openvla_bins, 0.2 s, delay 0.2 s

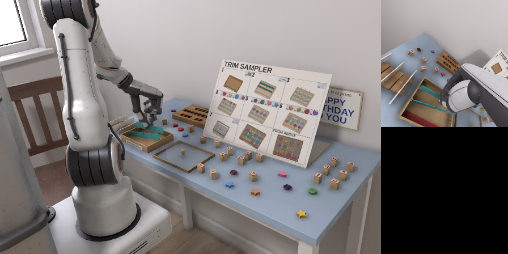R -160 -15 1349, 12 93 34, 76 -30 58, 0, tips 22 58 176, 23 76 178, 9 65 89, -14 60 80, -31 59 72. Base. Camera 623, -8 -90 -43

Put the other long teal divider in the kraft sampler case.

129 129 129 128 131 129 0 128 128 128 128 128 128 128 128 128 128 128 128 128 128 128 128 128 128
